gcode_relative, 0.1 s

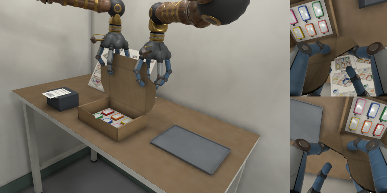R 718 -282 1010, 0 0 -100, 75 66 0, 64, tips 0 -42 179, 43 -1 179, 0 42 179, -41 0 179. L 791 -54 1012, 0 0 -100, -25 97 0, 63, tips 0 42 179, 43 2 179, 0 -41 179, -41 0 179. Base. Camera -150 -555 1319, 87 30 -38, 36 -93 9

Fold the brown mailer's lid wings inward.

T1 G91 G1 X-2.0 Y-0.9 Z-0.1 A0.0 B0.1 C-4.2 S64.1
T2 G91 G1 X-1.2 Y1.5 Z0.0 A0.1 B0.1 C4.2 S63.1
